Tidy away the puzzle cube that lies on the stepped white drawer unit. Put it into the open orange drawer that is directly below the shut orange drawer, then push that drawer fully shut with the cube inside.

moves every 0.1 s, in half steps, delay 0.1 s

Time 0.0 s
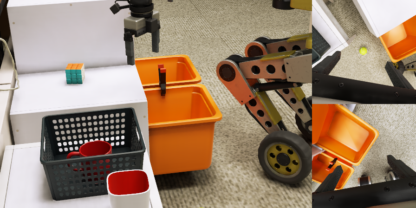C527 R520641770500600500558500581110e582595807 L489643612500600500558500581110e507599681

hold
R505500505 L495502505500498500500
R513500510 L483506516500496502500
R525500522 L467512531499492504500
R539500536 L450518547501486506500
R555500549 L436522559501484506500
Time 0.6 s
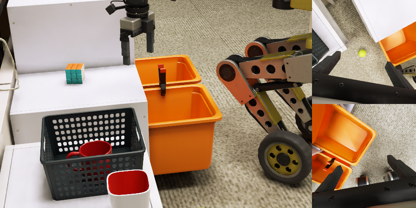C527 R527641776500600500558500582110e586595813 L481646621497600500551502586110e507600687

R566500557 L431524566501482506500
R566500557 L429524568501482508500
R559500552 L429524568501482508500
R545500539 L429526568503482509500
R529500525 L429526568503482509500
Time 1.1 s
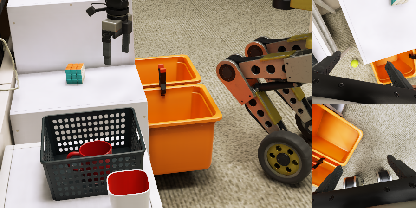C527 R542641788499600500558500582110e602596828 L463653638491600500537503593110e509602697

R514500512 L429526568503482509500
L429526568503482509500
L429524566503482509500
L429524568503482509500
R500500500 L429524568505480509500
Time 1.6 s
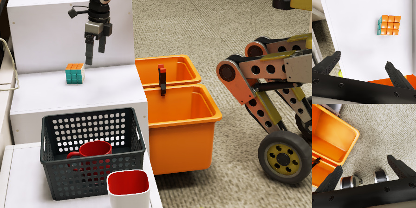C527 R544641790500600500558500582110e603596829 L442660659483598500518503598110e510604700

L429524566505480509500
L436522559505484509500
L445522552503486507500
L460522536503490505500
L477520519501494504500
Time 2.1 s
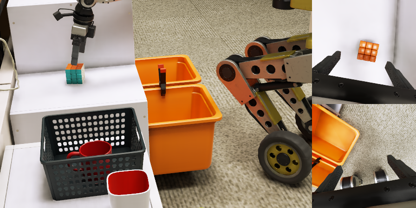C527 R544641790500600500558500582110e603596829 L428666672478597501505500600110e509607694

L489512506
hold
hold
hold
L500502500
L498512500502500500500
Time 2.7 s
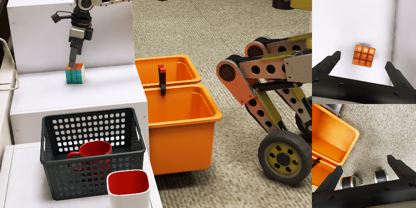C527 R544641790500600500558500582110e603596829 L426668673476597501504500600110e509608693

L496528499
L498540500
L500546500
L498536500
L500522500
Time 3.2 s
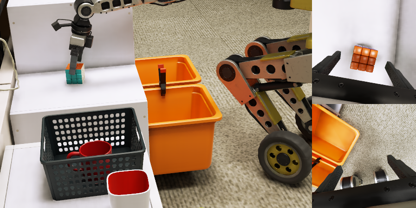C527 R544641790500600500558500582110e603596829 L426677673476597501504500600110e509613688

L500510500
hold
hold
hold
L500500500500500498460
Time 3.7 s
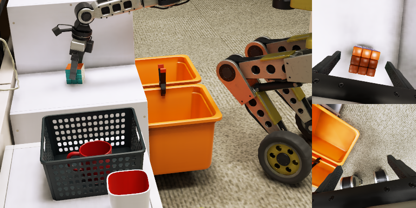C527 R544641790500600500558500582110e603596829 L426679673476597501504499600110e509614688

L500500500500500498460
L500500498500500500460
L500500500500500500460
L500500500500500500460
L500500500500500500490
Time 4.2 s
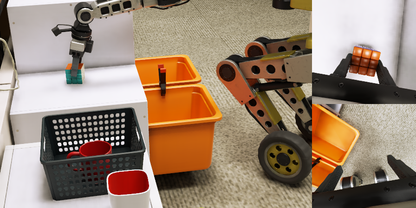C527 R544641790500600500558500582110e603596829 L426679673477597501504499600056e508614686

L500500500500500500490
L500500500500500500490
Le500486502
hold
Le500484500
Le497480495
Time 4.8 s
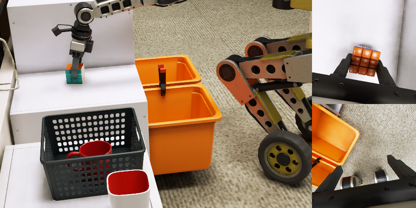C527 R544641790500600500558500582110e603596829 L426679673477597501504499600056e508611686

hold
L502494500e497482504
L506480503
L515468508500502500500
L537466512500504498500
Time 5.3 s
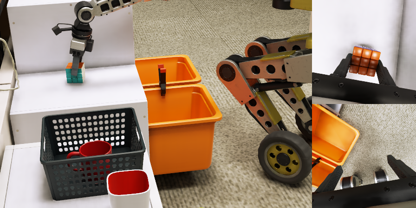C527 R544641790500600500558500582110e603596829 L427676673477597502504499600056e508604691

L556468517503504496500
L573474523503506496500
L591482528501508494500
L605488530503508492500
L609494531503508492500
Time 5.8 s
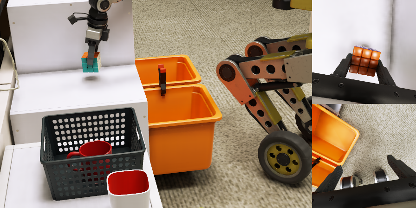C527 R544641790500600500558500582110e603596829 L446669679480598505510497599056e516587712

L608496533503508494500
L608496535503508492500
L606496537505508493500
L602496544505510493500e551458538
L594496559505510493500e554454533
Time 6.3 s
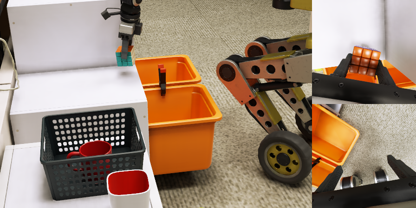C527 R544641790500600500558500582110e603596829 L479668690487599510519492598056e530575726

L579494577507508493500e559464537
L559494592507508493500e560482542
L537498603507508493500e552486532
L518508608509508493500e529478509
L502522608509508495500e508488499
